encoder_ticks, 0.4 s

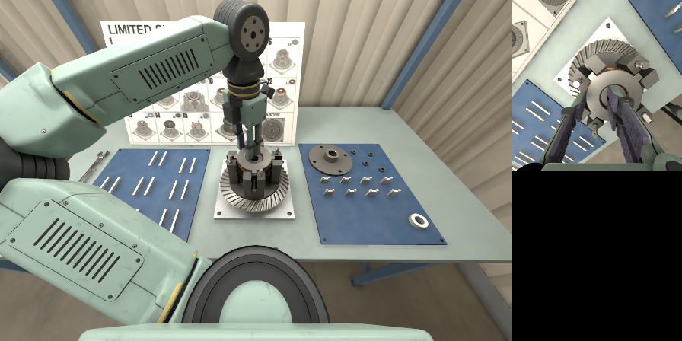R joints -72 113 62 119 55 100 -11, 573 24 150, 0 0 -100, -71 -70 0, 35. Torso joints 590. Base. Head 0 50. Camera 233 0 459, 64 0 -77, 0 -100 0
1226,3339,2752,3406,2679,3191,1924,35,590,0,0,2048,2049,2617

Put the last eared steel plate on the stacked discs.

1224,3338,2752,3408,2679,3190,1924,45,590,0,0,2048,2048,2617
